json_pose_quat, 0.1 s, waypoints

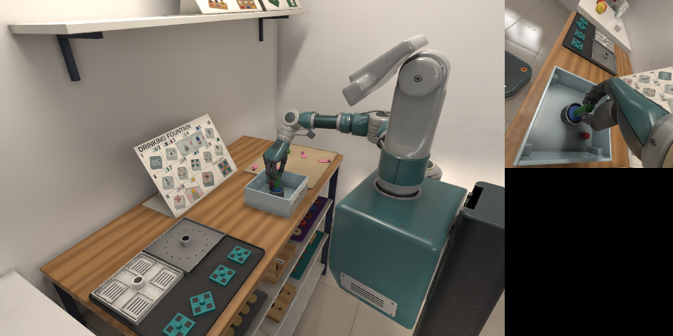R 544 -274 991, 0 0 -100, 4 100 0, 12, tips 15 34 123, 23 61 125, 6 61 124, -10 40 61, -21 39 55. Base. Camera -65 493 1565, 61 -63 -48, -73 -68 -3
{"arm": {"position": [0.544, -0.274, 0.991], "rotation": [0.001, 0.019, 1.000, -0.001], "gripper": 0.012, "thumb": [0.015, 0.034, 0.123], "index": [0.023, 0.061, 0.125], "middle": [0.006, 0.061, 0.124], "ring": [-0.010, 0.040, 0.061], "little": [-0.021, 0.039, 0.055]}, "base": [0.000, 0.000, 0.000]}

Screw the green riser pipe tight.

{"arm": {"position": [0.542, -0.274, 0.990], "rotation": [0.000, 0.322, 0.947, 0.000], "gripper": 0.000, "thumb": [0.017, 0.049, 0.118], "index": [0.022, 0.053, 0.122], "middle": [0.006, 0.054, 0.121], "ring": [-0.010, 0.041, 0.058], "little": [-0.021, 0.039, 0.053]}, "base": [0.000, 0.001, 0.000]}
